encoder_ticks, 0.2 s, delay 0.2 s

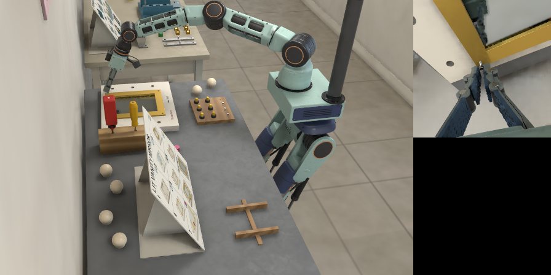R joints 41 76 52 47 -56 52 9, 764 -282 69, 38 -7 -92, 19 98 0, 7. Torso joints 375. Base. Camera 750 1516 1109, -19 -78 -59, -98 21 3
2510,2908,2641,2581,1413,2640,2148,7,375,0,0,2048

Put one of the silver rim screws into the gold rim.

2509,2915,2636,2581,1411,2631,2149,0,375,0,0,2048
